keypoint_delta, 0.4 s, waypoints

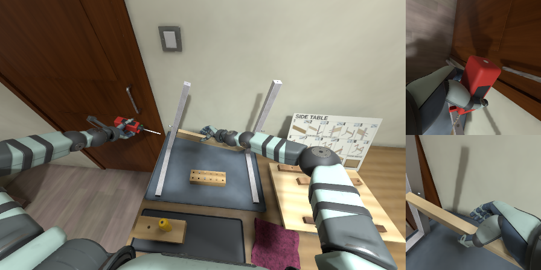R -5 553 491, -75 65 6, 6 -2 100, 49, tips 13 8 104, 17 70 106, 3 69 106, -11 72 102. L -361 478 508, 46 1 89, 26 -96 -12, 33, tips 11 -11 105, 22 -55 107, 3 -59 106, -11 -61 103. Base. Head 6 48. Camera 702, 0 74 67, 100 0 0

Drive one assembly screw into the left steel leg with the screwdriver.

R437478507506504488503506497t500498500i500501500m500501500r500500500 L508493495493520503497490499t499483498i498514496m500504499r501508499 B500500500
